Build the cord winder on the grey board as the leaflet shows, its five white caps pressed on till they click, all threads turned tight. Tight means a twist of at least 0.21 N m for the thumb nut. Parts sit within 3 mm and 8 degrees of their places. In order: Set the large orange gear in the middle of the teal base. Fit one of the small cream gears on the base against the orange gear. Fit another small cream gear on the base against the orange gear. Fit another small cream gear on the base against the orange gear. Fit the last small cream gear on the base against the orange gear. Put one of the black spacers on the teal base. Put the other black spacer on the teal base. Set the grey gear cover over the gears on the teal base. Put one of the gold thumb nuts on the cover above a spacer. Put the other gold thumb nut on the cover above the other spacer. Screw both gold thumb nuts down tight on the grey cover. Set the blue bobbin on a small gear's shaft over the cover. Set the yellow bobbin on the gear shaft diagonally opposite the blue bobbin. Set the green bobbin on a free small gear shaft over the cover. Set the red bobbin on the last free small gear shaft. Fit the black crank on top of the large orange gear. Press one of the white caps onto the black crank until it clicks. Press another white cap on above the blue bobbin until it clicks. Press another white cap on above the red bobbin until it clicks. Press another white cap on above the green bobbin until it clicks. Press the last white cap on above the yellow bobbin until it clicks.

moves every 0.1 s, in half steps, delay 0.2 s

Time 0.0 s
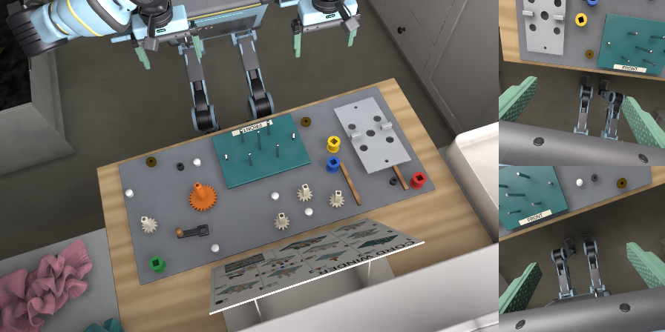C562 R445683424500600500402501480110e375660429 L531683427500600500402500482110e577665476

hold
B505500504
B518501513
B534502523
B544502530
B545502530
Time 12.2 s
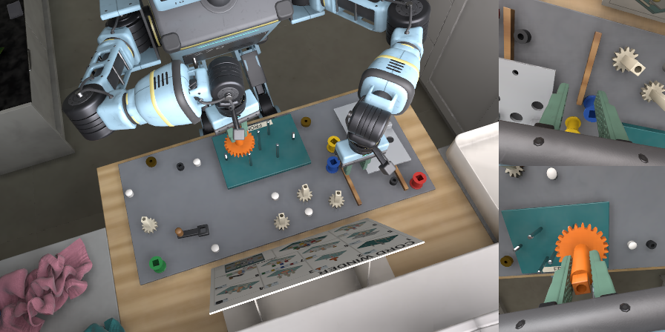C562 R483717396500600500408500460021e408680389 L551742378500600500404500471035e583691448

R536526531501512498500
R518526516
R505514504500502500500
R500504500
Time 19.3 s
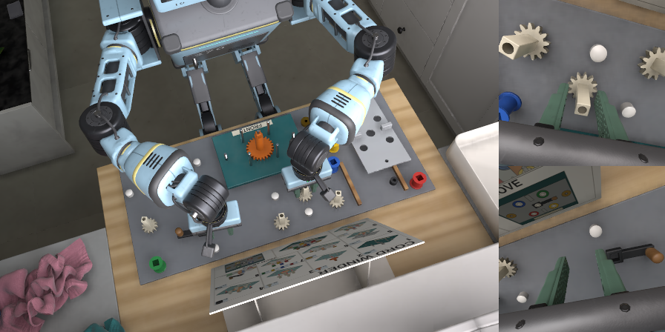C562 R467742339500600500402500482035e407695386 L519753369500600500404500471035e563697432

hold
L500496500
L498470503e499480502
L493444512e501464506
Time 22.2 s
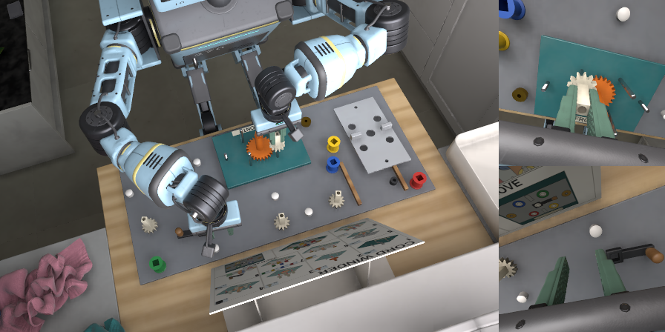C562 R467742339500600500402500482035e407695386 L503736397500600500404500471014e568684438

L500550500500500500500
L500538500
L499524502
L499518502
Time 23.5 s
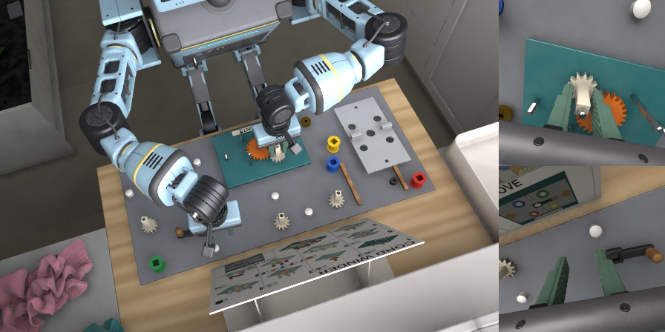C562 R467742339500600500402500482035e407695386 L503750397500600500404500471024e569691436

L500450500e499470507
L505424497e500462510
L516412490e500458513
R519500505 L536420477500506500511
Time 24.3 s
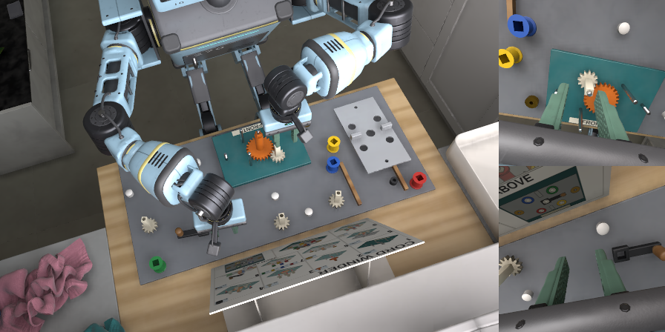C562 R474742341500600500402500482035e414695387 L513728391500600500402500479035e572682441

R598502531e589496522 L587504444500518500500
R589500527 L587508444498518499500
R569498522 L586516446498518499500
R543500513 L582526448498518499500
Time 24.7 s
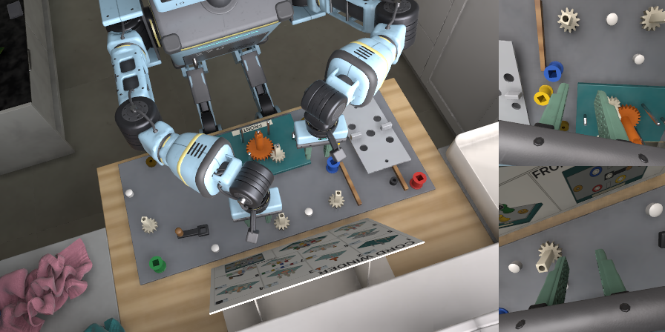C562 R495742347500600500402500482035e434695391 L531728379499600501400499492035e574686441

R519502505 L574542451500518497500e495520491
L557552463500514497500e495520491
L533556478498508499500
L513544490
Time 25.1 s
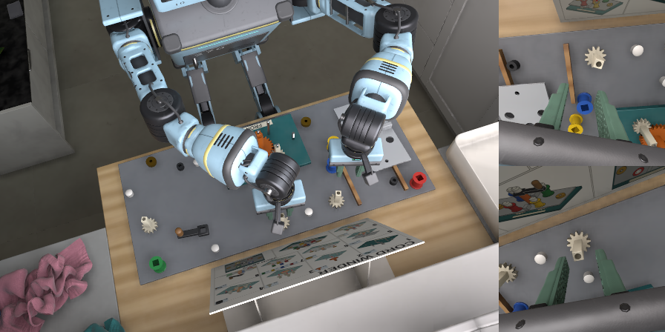C562 R503741350500600500402500482035e440695394 L548735368500600501400500505035e574690440

L502518497
L500504500
hold
hold
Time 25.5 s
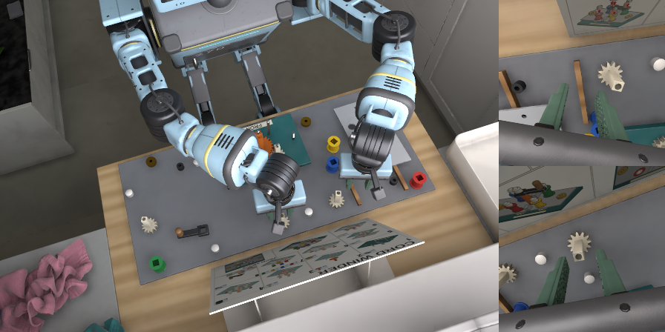C562 R503742350500600500402500482035e440695393 L551742366500600500400500508035e574693440

R504532501
R507562501
R507558501
R503534500
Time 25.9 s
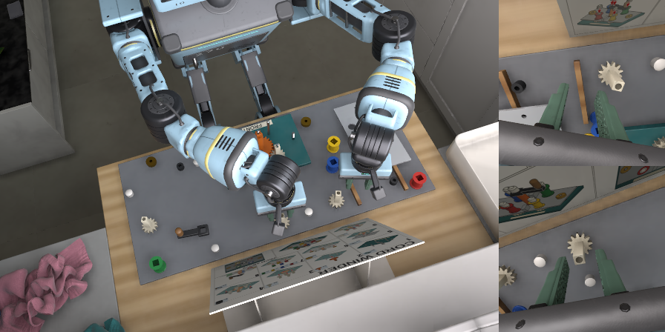C562 R503748350500600500402500482035e440699393 L551742366500600500400500508035e574693440

R502516501
R500506500
hold
R500500500500500500465
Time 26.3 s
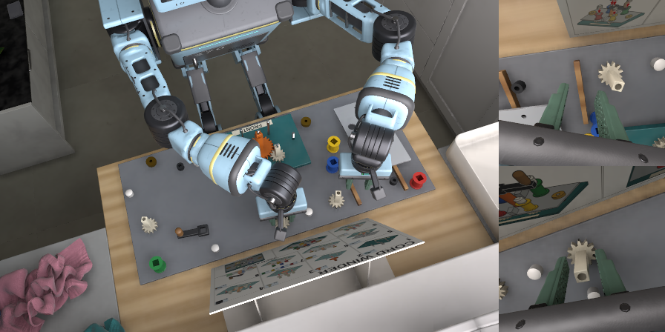C562 R504753350500600500402500482035e440702393 L551742366500600500400500508035e574693440

hold
hold
hold
R500496500 L497500500
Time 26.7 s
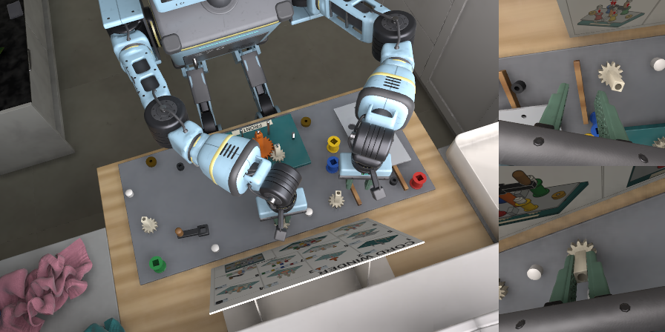C562 R504753350500600500402500482014e440702393 L551742366500600500400500508035e574693440

R498470506 L485500496
R493444515500498500500e478466495 L472498490
R480436538498496499500e447454483 L469498491
R468444559501494498500 L477498494
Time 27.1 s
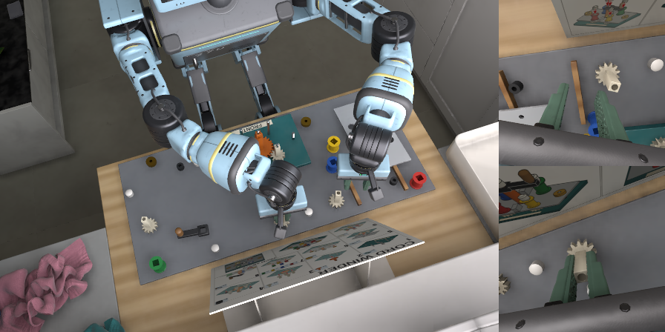C562 R503747351500600500402500482013e438698392 L548742365500600500400500508035e572693438

R465448574501494498500 L487500497
R462454580503494500500
R460458583502494501500
R459460585502494501500e442474495 Le500498500
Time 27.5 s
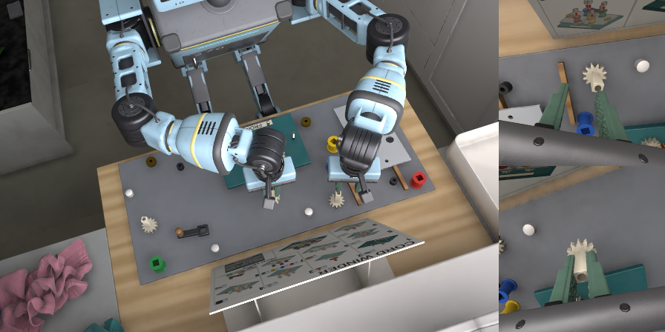C562 R496736366501600499403500477013e422691388 L545742365500600500400500508035e570693437

R459466587503494500500e447474499
R460470586503494500500
R467490571502494501500
R475510551502494501500
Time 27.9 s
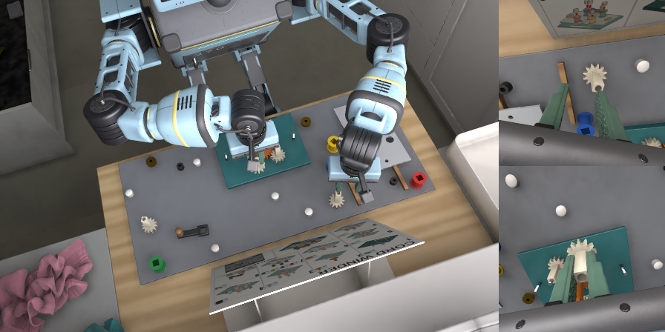C562 R487728384501600499404500473013e410686388 L545742365500600500400500508035e570693437

R486516527
R495510509
R502504501
hold
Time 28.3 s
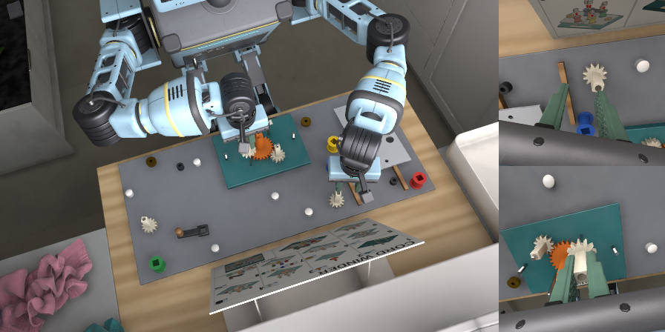C562 R483730391500600500404500470013e407687388 L545742365500600500400500508035e570693437

L498500499
hold
hold
R500504500500502500500
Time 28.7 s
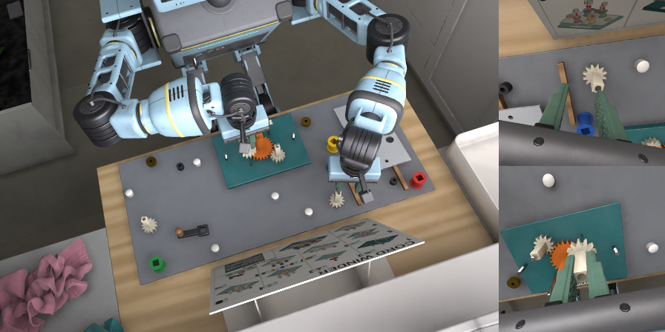C562 R483731391500600500404500470013e407687388 L545742364500600500400500508035e570693437

R502508501
R502510501500502500500
R502510501
R500512500
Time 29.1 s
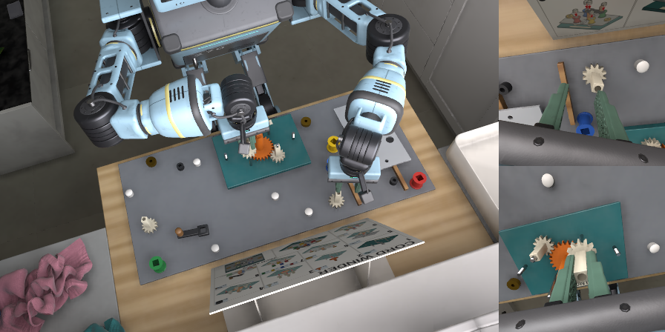C562 R484732392500600500404500472013e407688387 L545742364500600500400500508035e570693437

R500510500
R500506500
hold
hold
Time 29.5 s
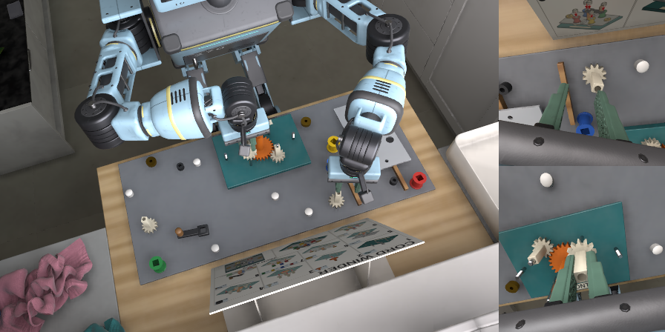C562 R484734391500600500404500472013e407689387 L545742364500600500400500508035e570693437

R500504500
R500526500
R500548500
R500554500e495520496
R500550500
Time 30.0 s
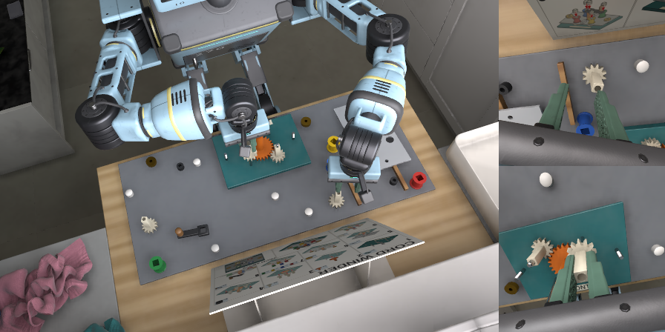C562 R484738392500600500404500472013e407692387 L545742364500600500400500508035e570693437

R499536502
R499524502
R500520500
R499518502
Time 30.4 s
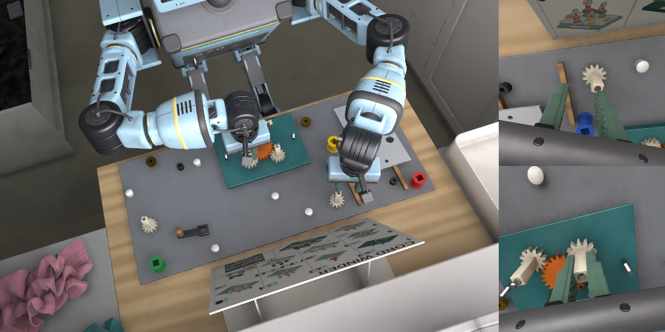C562 R484747391500600500404500472013e407695386 L545742364500600500400500508035e570693437

R499510502
hold
hold
L481506495
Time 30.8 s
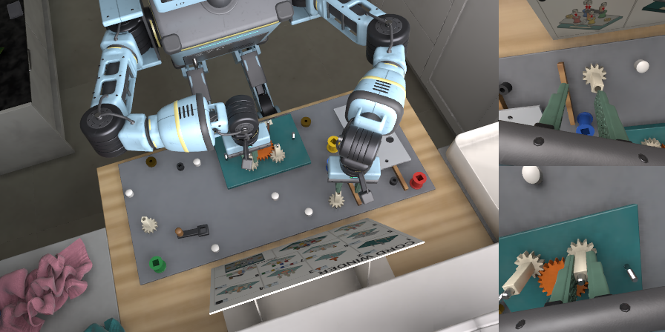C562 R484750391500600500404500472013e406697386 L545742364500600500400500508035e570693437

L465516493
L469538494
L487556497
L497550500
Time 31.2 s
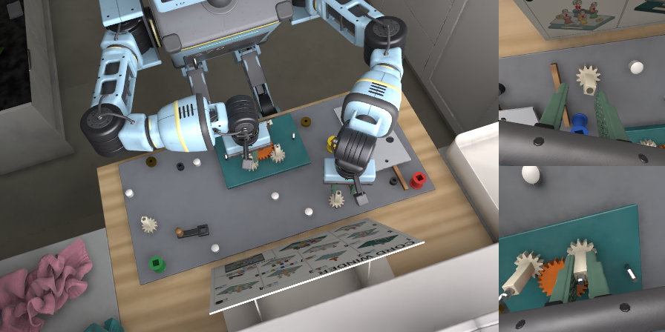C562 R484750391500600500404500472013e407697386 L540744363500600500400500508035e568695435

L499530502
hold
L500502500
hold
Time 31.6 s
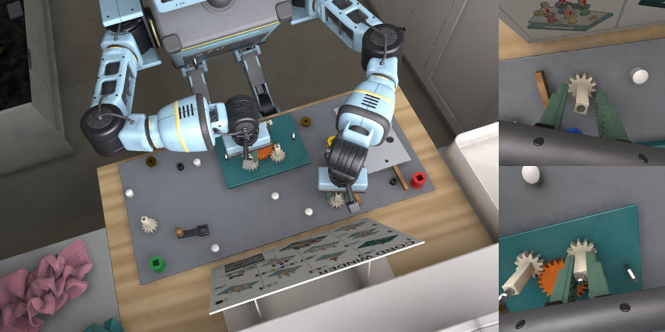C562 R484750391500600500404500472013e407697386 L539753363500600500400500508035e568699435

R499502502500500500510 L500500500500500500465
hold
hold
hold
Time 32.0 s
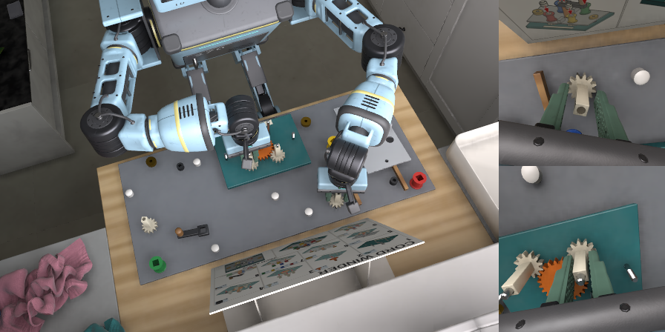C562 R483750392500600500404500472023e406697386 L539753363500600500400500508019e568699435

hold
hold
R501480498 L499482502
R501446498 L496454505
R495418496 L484434520500496500500
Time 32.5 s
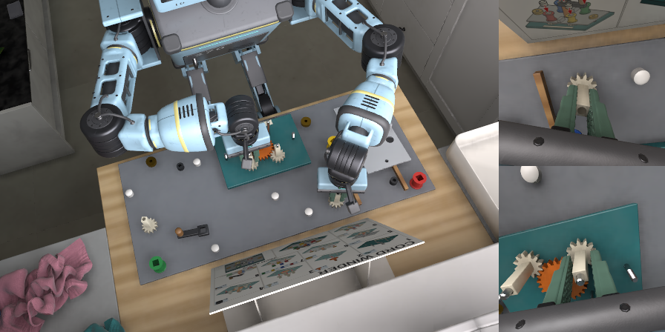C562 R483750392500600500404500472023e406696386 L539753363500600500400500507014e568698435

R483406492 L464434543500490500500
R460424476500506500511e463462509 L450442560500486500500
R429462457500512500500e433480508 L443454569502486501500
R411494445500514500500 L439464574502486501500
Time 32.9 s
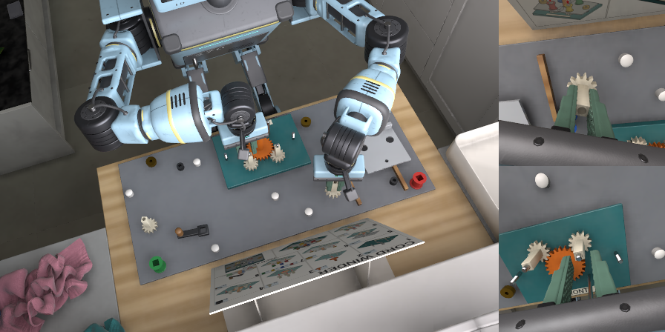C562 R481732390500600500404500472024e403688387 L534740370500600499400500503014e571691438

R405508443500512500500 L438470576502486501500
R407512444499512502500 L438470576502486501500e504472511
R407512444499512502500 L438470576502484501500e497468508
R405512443502514501500 L438472576502484501500e495472506
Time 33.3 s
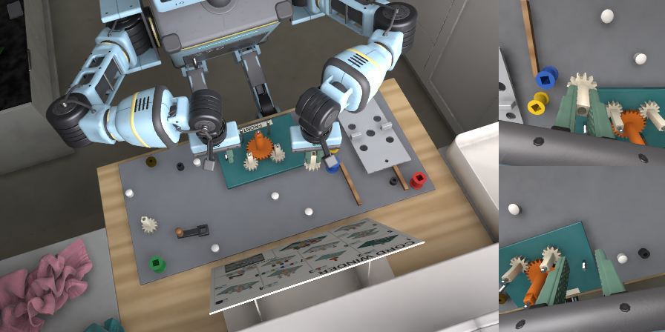C562 R462731379501600500402501482034e384690390 L521732386500600499400500492014e574685442

R405512443502514501500 L438474576503486502500e493474505
R408512442499512502500 L435478576502486501500e486470502
R407512444499510502500 L434486578502484501500e483472499
R407516444499512502500 L444506568502486501500
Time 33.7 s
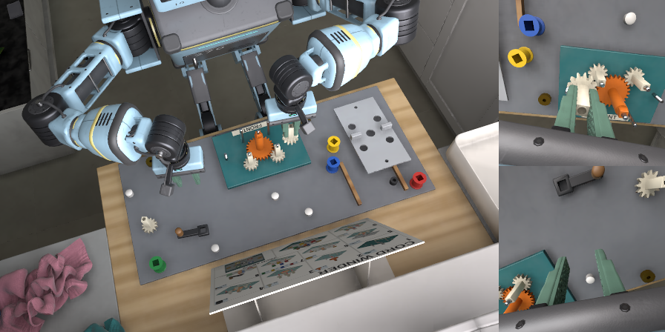C562 R442733366501600500400501491034e369693395 L508726402500600499402500481014e572679443

R407518444499512502500 L462528549502490501500
R422526451499510502500 L479534527
R442534464500510500500e476508514 L491522508502498501500
R465528480500508500500e485506509 L499508502
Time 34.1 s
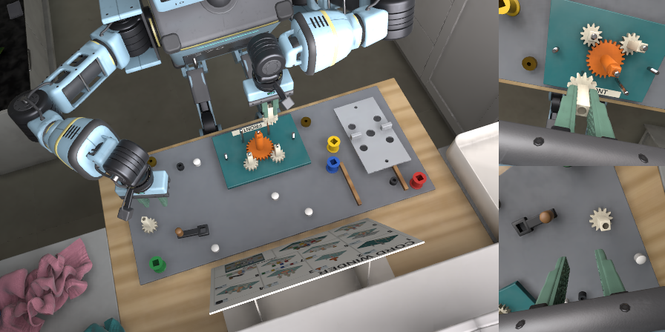C562 R422737354500600500400500500034e360697399 L498729415500600500404500472014e570678441

R486512492 L500502500
hold
hold
hold
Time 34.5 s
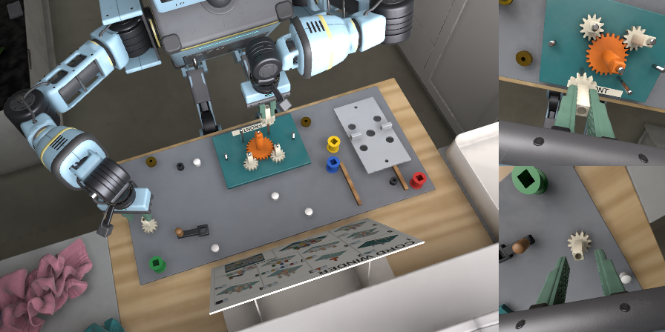C562 R416742350500600500400500504034e358698401 L497731416500600500404500472014e570678441

L500502500
L502506501
L502510501
L502512501
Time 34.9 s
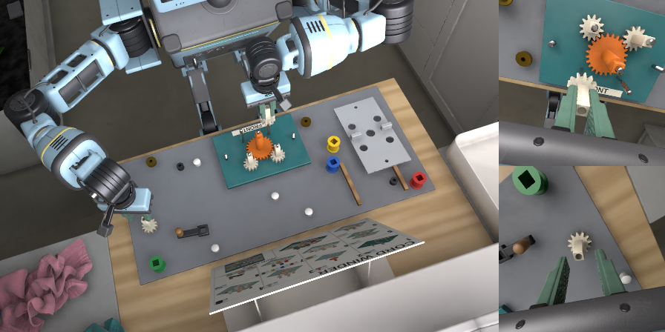C562 R416741350500600500400500504034e358698401 L497731416500600500404500472014e570679441

L500512500
L500512500
L500508500
L500504500
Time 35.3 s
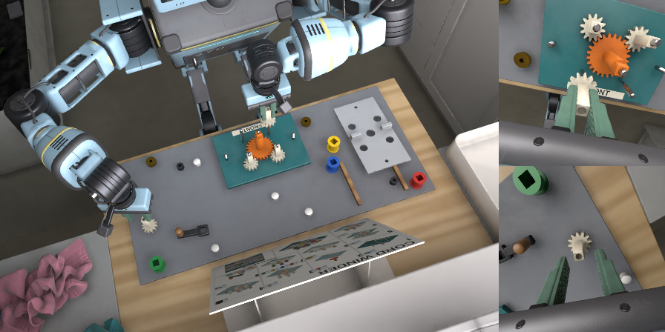C562 R416741350500600500400500504034e358698401 L497734416500600500404500472014e570680441

hold
hold
L500524500
L500548500
L500556500e501522493
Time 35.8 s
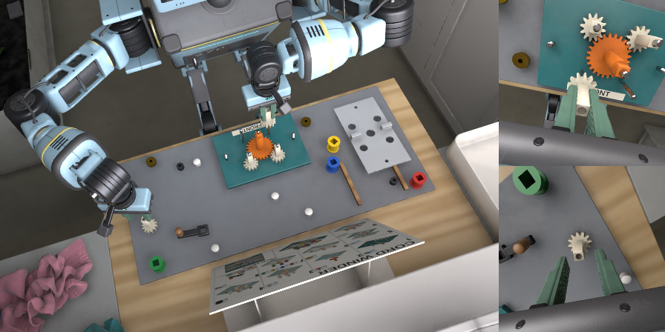C562 R416741350500600500400500504034e358698401 L497735416500600500404500472014e570681440

L499550502
L499536502
L502526501
L500518500
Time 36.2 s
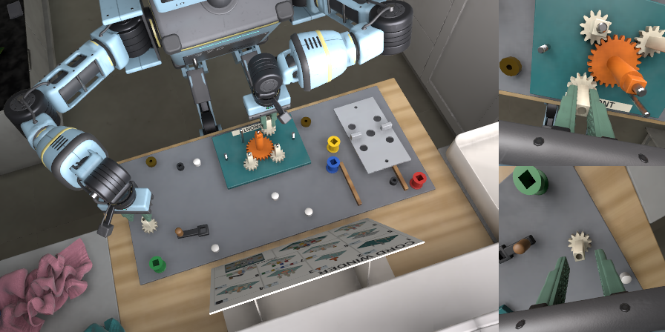C562 R416741350500600500400500504034e358698401 L497746416500600500404500472014e570686439

L500516500
L500510500
hold
hold
